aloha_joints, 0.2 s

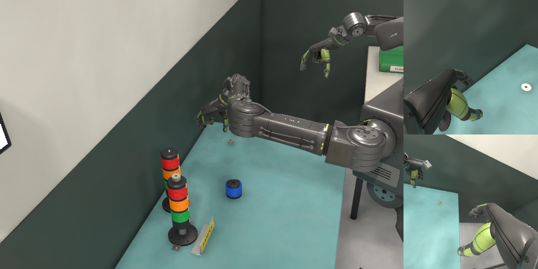R joints 118 61 -94 119 85 -72 65, 464 -192 1116, 1 21 -98, 100 1 1, 83, tips 15 -2 124, 24 95 126, 7 96 125, -10 40 66, -22 39 60. L joints 96 25 -102 72 61 -73 79, 654 166 956, 0 1 -100, -91 -41 0, 71, tips 15 -4 124, 24 -90 125, 6 -90 125, -10 -40 66, -22 -40 59. Torso joints 401. Base. Camera -371 1116 1798, 64 -55 -53, -68 -73 -6
[1.675, 0.431, -1.776, 1.263, 1.068, -1.275, 1.377, 0.74, 0.015, -0.004, 0.124, 0.024, -0.090, 0.125, 0.006, -0.090, 0.125, -0.010, -0.040, 0.066, -0.022, -0.040, 0.059, 2.063, 1.059, -1.648, 2.069, 1.475, -1.258, 1.129, 0.86, 0.015, -0.002, 0.124, 0.024, 0.095, 0.126, 0.007, 0.096, 0.125, -0.010, 0.040, 0.066, -0.022, 0.039, 0.060, 0.401, 0.000, 0.000, 0.000]

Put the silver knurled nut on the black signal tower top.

[1.608, 0.330, -1.766, 1.156, 1.043, -1.184, 1.302, 0.74, 0.015, -0.003, 0.124, 0.024, -0.090, 0.125, 0.006, -0.091, 0.125, -0.010, -0.040, 0.066, -0.022, -0.040, 0.059, 2.063, 1.058, -1.647, 2.068, 1.477, -1.258, 1.128, 0.86, 0.015, -0.002, 0.124, 0.024, 0.096, 0.126, 0.007, 0.097, 0.125, -0.010, 0.040, 0.066, -0.022, 0.039, 0.060, 0.401, 0.000, 0.000, 0.000]
